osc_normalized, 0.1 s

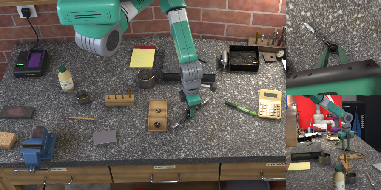R 304 41 27, 0 1 -100, 22 -97 -1, 32. Base. Camera 248 -1108 1372, -8 68 -73, 100 3 -8

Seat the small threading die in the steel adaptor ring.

[0.000, 0.000, 0.047, 0.000, 0.000, 0.000, 0.42, 0.000, 0.000, 0.000]
